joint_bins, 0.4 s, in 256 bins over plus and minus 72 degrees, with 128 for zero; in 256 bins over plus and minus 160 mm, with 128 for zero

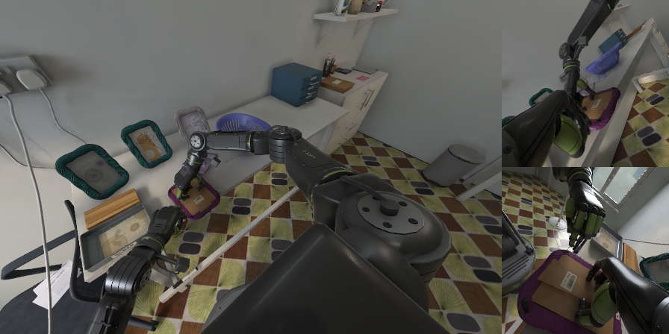R joints 70 30 -84 64 114 -67 -71, 515 -107 16, -8 0 -100, -10 99 1, 20, tips 16 22 107, 18 69 108, 6 45 62, -10 43 56, -22 42 51. L joints 13 21 -43 117 15 -43 11, 430 -37 40, 36 -35 -86, -63 59 -50, 0, tips 21 -44 81, 17 -47 124, 6 -44 74, -10 -40 67, -22 -39 60. Torso joints 398. Base. Camera 84 -51 577, 53 -43 -73, -63 -78 0

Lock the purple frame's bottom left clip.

128 128 128 128 128 128 128 14 128 128 128 128 128 128 128 128 128 128 128 128 128 128 128 128 125 127 124 126 130 128 0 128 128 128 128 128 128 128 128 128 128 128 128 128 128 128 128 128 128 128
